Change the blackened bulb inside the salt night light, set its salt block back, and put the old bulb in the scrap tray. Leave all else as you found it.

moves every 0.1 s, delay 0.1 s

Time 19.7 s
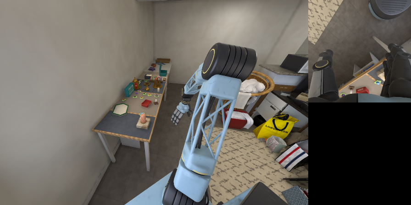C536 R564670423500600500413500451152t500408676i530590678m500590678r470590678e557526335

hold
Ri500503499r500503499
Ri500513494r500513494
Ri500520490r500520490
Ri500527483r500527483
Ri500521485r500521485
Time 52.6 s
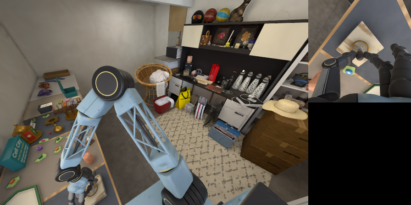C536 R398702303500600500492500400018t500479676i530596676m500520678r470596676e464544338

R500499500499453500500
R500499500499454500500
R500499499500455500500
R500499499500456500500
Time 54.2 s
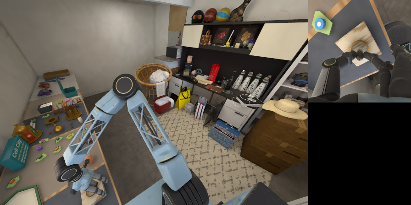C536 R398701304500600500600500501018t500479676i530596676m500520678r470596676e469561362

hold
R501499499500501500500t500511496i500499501m500483494r500499501
R501499499500503500500t500504499i500499500m500494498r500499500
R501499499500503500500t500499500i500500499m500501500r500500499
R501499499500502500500i500501500r500501500
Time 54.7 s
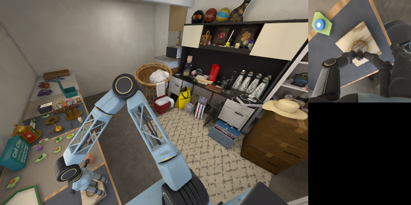C536 R398701304500600500600500498019t500478676i530595676m500521678r470595676e469561362

R500500499500502500500i500501500m500501500r500501500
R500500500500505500500t500500499
R500500500500514500500t500498500m500503500
R501500500500525500500t500493500i500509495m500506500r500509495
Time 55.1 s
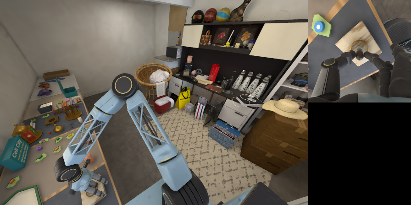C536 R398701303500600500600500491022t500476676i530596676m500522678r470596676e468560361

R501500500500535500500i500517491r500517491
R500499500500541500500t500496500i500517490m500502500r500517490e498486484
R500499500500543500500i500516489r500516489
R500500500500544500500i500513490r500513490
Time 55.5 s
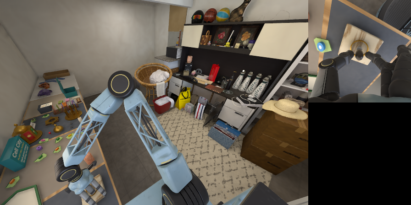C536 R398701303500600500581500441033t500471676i530612667m500527678r470612667e467555355

R501500500500545499500
R500499500500546499500i500505496r500505496
R500499500500547500500i500502498r500502498
R500500500501547500500e496486477
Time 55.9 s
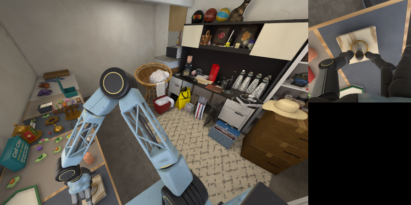C536 R398701303500600500524500403033t500471676i530624658m500527678r470624658e466548345

R500500500501547500500i500501499r500501499
R500500501500547500500i500503497r500503497
R501499500500548500500
R501499500500548500500
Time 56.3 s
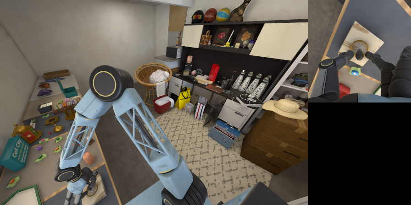C536 R398701303500600500454500411033t500471676i530623659m500527678r470622659e464542335

R500500499500549500500
R500500500500551500500
R500499500500551499500
R501499500500551499500
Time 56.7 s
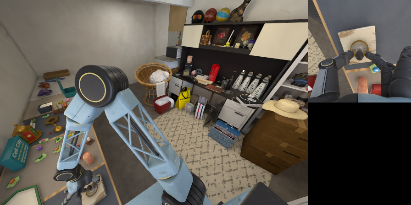C536 R398701303500600500405500468033t500471676i530622659m500527678r470622659e462537323

R500500500501552500500
R500500500501552500500e496494475
R500500499501553500500
R500500500500554500500
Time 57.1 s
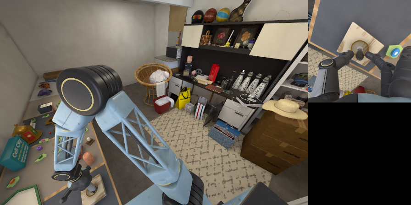C536 R398701303500600500411500545033t500471676i530622659m500527678r470622659e459534312

R500499499500553500500
R501499500501553500500
R501500500501554500500
R500500500500555500500
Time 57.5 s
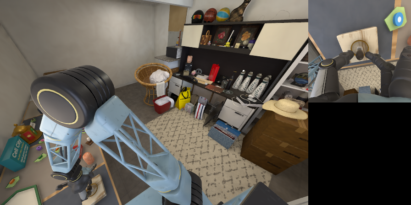C536 R398701303500600500473500596033t500471676i530622659m500527678r470622659e457533301

R500500501500556500500e495499478
R500500500501556500500
R500500499501555499500
R500500499500555500500
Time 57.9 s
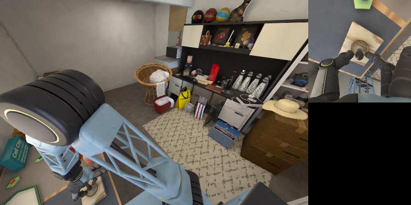C536 R398701303500600500555500584033t500471676i530622659m500527678r470622659e455533290

R500500501501553500500
R501500501501546500500
R500500499500538500500e498502485
R500499500500528500500
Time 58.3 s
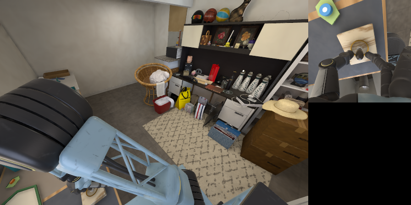C536 R398701303500600500597500524033t500471676i530622659m500527678r470622659e453534280

R500499501500518500500
R500500500500509500500
hold
hold
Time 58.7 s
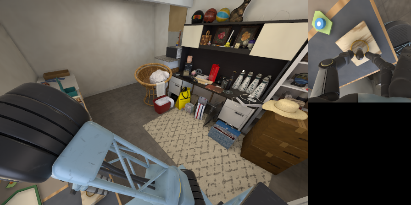C536 R398701303500600500600500500033t500471676i530622659m500527678r470622659e453534276

hold
Rt500503500i500503498m500497500r500503498
Rt500506500m500494500
Rt500509500m500491500
Rt500511500m500490500
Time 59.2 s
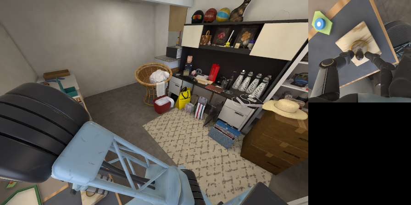C536 R398701303500600500600500500028t500473676i530623658m500524678r470623658e453534276

Rt500506500m500499500
Rt500503498i500499501m500493497r500499501
Rt500508496i500494505m500484493r500494505
R501500500t500513494i500493506m500477490r500493506
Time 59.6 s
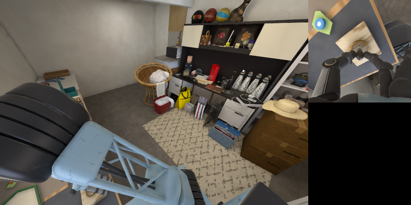C536 R398701303500600500600500500020t500478677i530624657m500521679r470624657e453534276

R501499500500498500500t500514494i500492506m500477490r500492506
R500499500500487500500t500515494i500492506m500477490r500492506
R500499500500474500500i500492506r500492506
R501499500500461500500i500492505r500492505
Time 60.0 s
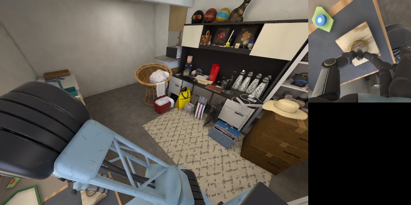C536 R398701303500600500599500514018t500478676i530614665m500520678r470614665e453534277

R501499500500451500500i500492505r500492505
R501499500500446500500i500492505r500492505
R500499500500446500500i500492505r500492505
R500499500499446500500i500492504r500492504
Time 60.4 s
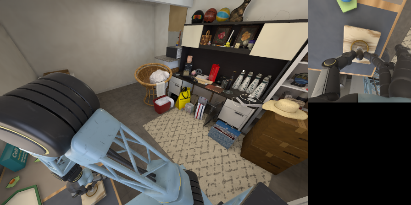C536 R398701303500600500564500577018t500478676i530604672m500519678r470604672e454533285

R500499500499446500500i500493503r500494503e506499530
R501499500499446500500i500495502r500495502
R501499500499446500500
R500499500499446500500
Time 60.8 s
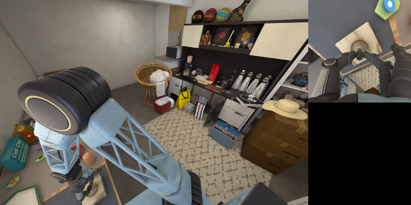C536 R398701303500600500486500599018t500479676i530596675m500520678r470597675e457533296

R500499500499446500500
R501499500499446500500
R501499500499446500500
R500499500499446500500
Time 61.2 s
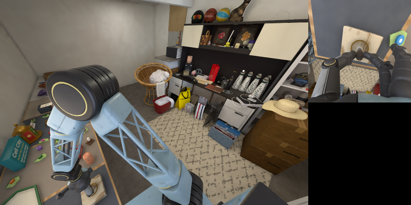C536 R398701303500600500418500557018t500479676i530596676m500520678r470596676e459534307

R500499500499447500500
R500499500499448500500
R501499500500448500500e506507529
R501499500500449500500
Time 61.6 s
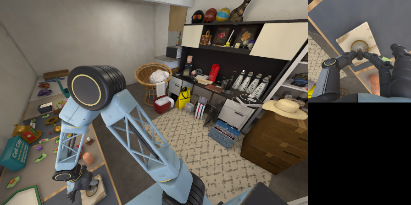C536 R398701303500600500402500480018t500478676i530596676m500520678r470596676e461536318

R500499500499450500500
R500499500499450500500
R501499500500451500500
R501499500500452500500
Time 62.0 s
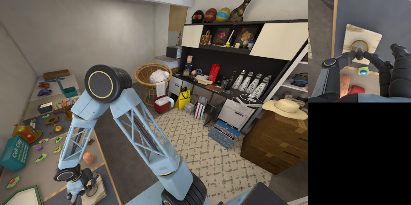C536 R398701303500600500444500417018t500478676i530596676m500520678r470596676e463540330

R500499500500453500500
R501499500499453500500
R501499500499452500500
R501499500500453500500e505516527
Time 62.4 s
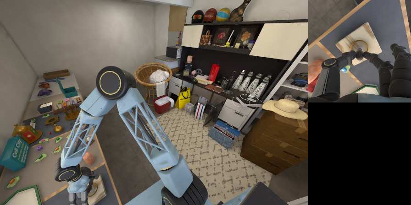C536 R398701303500600500513500401018t500478676i530596676m500520678r470596676e465545341

R501499500500454500500
R500499500500455500500
R500498500500456500500
R501497500500456500500
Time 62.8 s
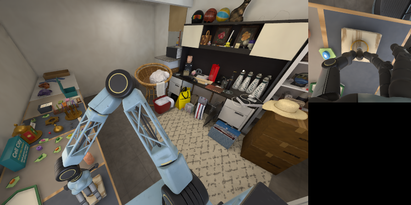C536 R398701303500600500574500432018t500478676i530596676m500520678r470596676e467552352

R501497500500459500500
R500496500500462500500e506514519
R500496500499470500500
R500499501499480500500
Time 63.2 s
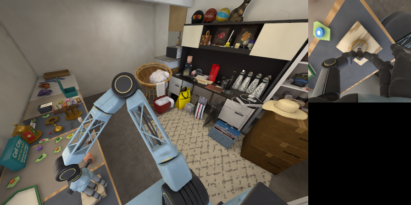C536 R398700304500600500599500486018t500479676i530596676m500520678r470596676e469559360

R501500500500489500500
hold
R500500499
hold
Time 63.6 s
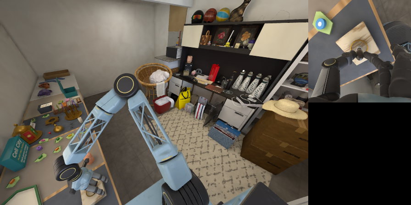C536 R398699304500600500600500500018t500479676i530596676m500520678r470596676e470561362

hold
hold
R500490500
R500479501
R498469503
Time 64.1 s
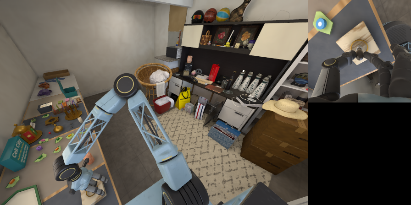C536 R398698303500600500600500500018t500479676i530596676m500520678r470596676e471560362

R493467507499501500500
R479477520497509500500
R466491534495517500500e503515515
R458500542494520501500e498523519
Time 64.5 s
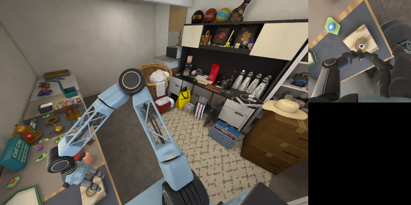C536 R393686308500600498600500495018t500479676i530596676m500520678r470596676e476556362

R457503543494521501500e495524518
R457503542494522502500e494523515
R456505543494522503500e493522512
R456504544495522504500e492522510
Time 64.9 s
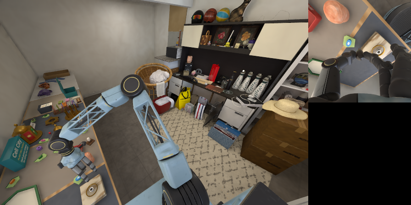C536 R375686326497599489593499464018t500479676i530596676m500520678r470596676e475566370

R456503543496522504500e491521509
R457505542496522505500
R457507541496522505500
R459509540496521506500
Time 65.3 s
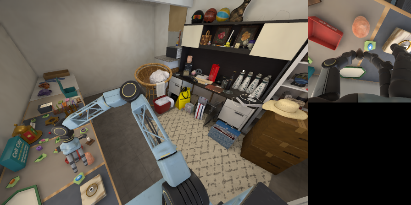C536 R356688344488598484576499436018t500479676i530596676m500520678r470596676e470576374

R461510538497520506500
R466512534498518505500
R471511528499516505500
R476510522499513504500
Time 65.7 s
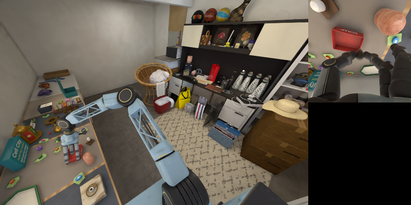C536 R339692361477596483554499416018t500479676i530596676m500520678r470596676e464586375

R481508517500510504500e492512500
R486507513500508503500
R490504509500506502500
R495501504
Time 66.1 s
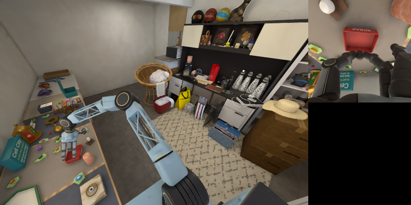C536 R331696369470594486540499408018t500479676i530596676m500520678r470596676e461591375

hold
hold
R500507498
R499516496
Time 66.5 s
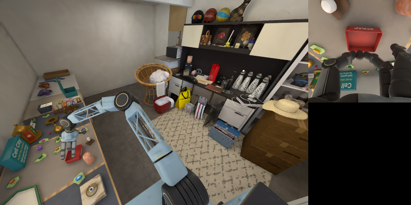C536 R329696371469594487538500407018t500479676i530596676m500520678r470596676e460592375

R498523494
R499524495
R499522495
R499519495
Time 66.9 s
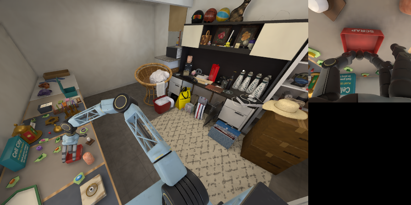C536 R329705369469594487538500407018t500479676i530596676m500520678r470596676e457595375

R499514496
R500509498
R501504499
hold
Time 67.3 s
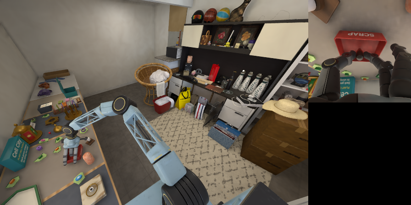C536 R328711367469594487538500407018t500479676i530596676m500520678r470596676e455599375

hold
hold
R500500500500499500500t500507497m500488496
R500500500500498500500t500501500m500499500
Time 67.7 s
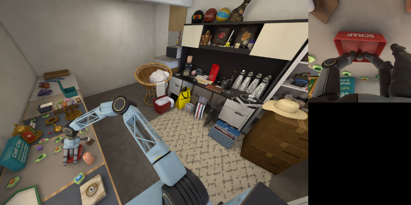C536 R328712367469594487538500407018t500479676i530596676m500520678r470596676e455599375

R500500500500498500500t500499500m500501500
R500500500500498500500
R500500500500498500500t500499500m500500499
R500499501500498500500t500499500
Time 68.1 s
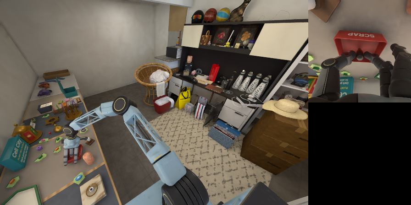C536 R328712367469594486541500409022t500477676i530596676m500522678r470596676e455599375

R500491500501499499500t500495500i500502499m500504500r500502499
R500481500501501497500t500490500i500514492m500509500r500514492
R499470499502502496500t500492500i500517491m500508500r500517491
R501466503503502494500i500516490m500504500r500516490
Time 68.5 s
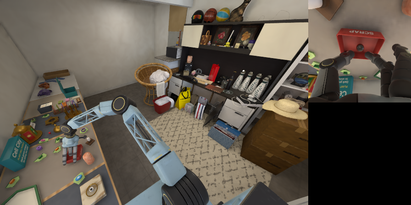C536 R328706367472595487541500409034t500471676i530604672m500528678r470603672e455597374

R507469516504496492500t500499500i500514490r500514490
R513476531504489491500i500512491r500512491e499502500
R517488541505483491500e499512505
R518498544505480491500i500504497r500504496
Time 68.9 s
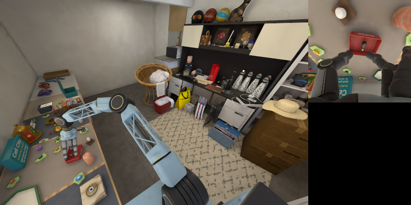C536 R332694376483598491550500413038t500468676i530622659m500530678r470622659e454592371

R516503539506480492500i500501499
R514505534506482494500r500501499
R513506528505485495500i500501499
R511507523504488496500i500502498
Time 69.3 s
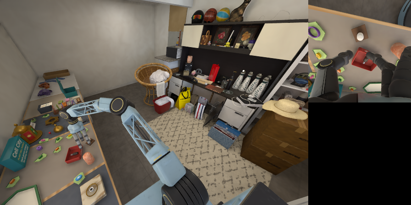C536 R339695392496600496572500431038t500468676i530623659m500530678r470624657e453598372

R507507516504492497500
R505504511503495498500
R502502505502497499500i500503497
hold
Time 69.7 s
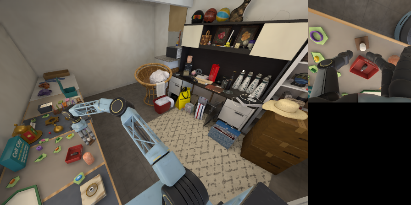C536 R342698399500600500580500440038t500468676i530623659m500530678r470624657e452601373

hold
R500499500500500500500
hold
R501501500t500502500i500502498m500498500
